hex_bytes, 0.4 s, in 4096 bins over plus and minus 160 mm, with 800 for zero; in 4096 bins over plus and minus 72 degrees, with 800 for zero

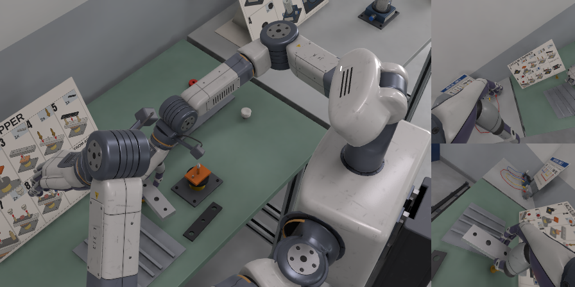R -92 1307 943, 0 100 1, -78 1 -63, 34, tips 15 23 124, 23 71 125, 6 72 125, -10 42 56, -22 42 51. L -177 887 619, 0 100 0, 87 0 -49, 96, tips 15 12 123, 21 -106 124, 4 -106 125, -13 -107 122, -28 -104 102. Base. Camera 1435, 5 76 64, 100 -6 0

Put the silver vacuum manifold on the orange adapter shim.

8195C47828048024D5CD2800800800800800800800800800800800800800800800800800800800800800000800800800800800800800800800800800800800800800800800800
